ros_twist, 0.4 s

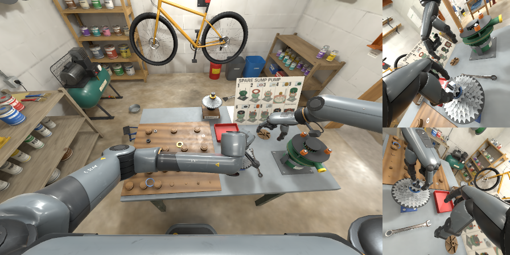R 504 -357 208, 0 -1 -100, 61 80 -1, 50, tips 16 1 124, 28 91 125, 6 44 75, -13 40 66. L 448 -232 173, 12 -10 -99, -72 67 -15, 20, tips 15 -23 123, 26 -74 125, 6 -45 64, -14 -43 57. Base. Head 0 50. Camera 127 0 707, 64 0 -77, 0 -100 0

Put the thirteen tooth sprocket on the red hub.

right_twist: {linear: {x: 0.000, y: 0.000, z: 0.000}, angular: {x: 0.00, y: 0.00, z: 0.00}}
right_gripper: {position: 0.050}
right_thumb: {thumb_x: 0.000, thumb_y: 0.000, thumb_z: 0.000}
right_index: {index_x: 0.000, index_y: 0.000, index_z: 0.000}
right_middle: {middle_x: 0.000, middle_y: 0.000, middle_z: 0.000}
right_ring: {ring_x: 0.000, ring_y: 0.000, ring_z: 0.000}
left_twist: {linear: {x: -0.002, y: 0.001, z: -0.005}, angular: {x: 0.00, y: 0.00, z: 0.00}}
left_gripper: {position: 0.005}
left_thumb: {thumb_x: 0.000, thumb_y: 0.000, thumb_z: 0.000}
left_index: {index_x: 0.000, index_y: 0.000, index_z: 0.000}
left_middle: {middle_x: 0.000, middle_y: 0.000, middle_z: 0.000}
left_ring: {ring_x: 0.000, ring_y: 0.000, ring_z: 0.000}
cmd_vel: {linear: {x: 0.000, y: 0.000}, angular: {z: 0.000}}
head: {pan: 0.00, tilt: 0.00}
